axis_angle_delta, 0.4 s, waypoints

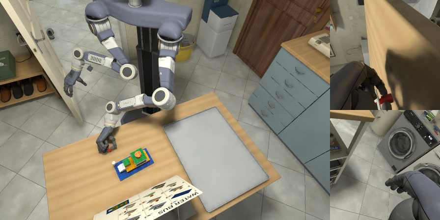R 335 -298 914, 0 0 -100, 97 -25 0, 96, tips 15 -12 123, 21 106 124, 4 106 125, -13 107 122, -28 104 102. L 606 90 872, 48 63 -60, -79 61 0, 6, tips 17 -29 106, 19 -55 108, 7 -44 67, -10 -41 60, -21 -40 54. Base. Camera 877 485 1845, -54 -19 -82, -38 93 4

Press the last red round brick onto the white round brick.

right position: 0.0 0.0 0.0
left position: 0.0 0.0 -0.3; gripper: 0.3; thumb: 0.0 -0.2 -0.1; index: 0.1 0.3 -0.2; middle: 0.0 0.0 0.0; ring: 0.0 0.0 0.0; little: 0.0 0.0 0.0
base: 0.0 0.0 0.0
